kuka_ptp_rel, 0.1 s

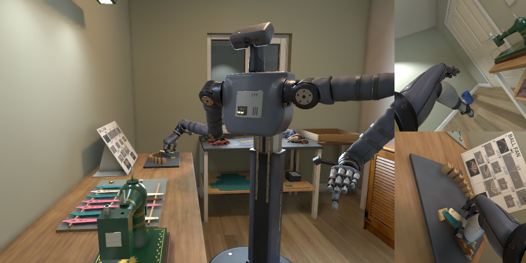R joints -42 17 102 70 75 -83 -95, -108 -696 43, -4 -24 -97, 98 -18 0, 6, tips 17 32 107, 18 61 108, 6 44 69, -10 41 62, -21 40 56. L joints -13 98 -66 132 -77 -77 145, 337 379 153, 72 0 -70, -70 0 -72, 96, tips 15 12 123, 21 -106 124, 4 -106 125, -13 -107 122, -28 -104 102. Torso joints 710. Base. Camera 1126 480 459, -79 -60 -16, -60 80 -1

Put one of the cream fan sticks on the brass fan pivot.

R: PTP_REL {A1 0.24, A2 -0.30, A3 -0.13, A4 0.28, A5 -0.27, A6 0.53, A7 -0.35}
R: GRIP(3.9)
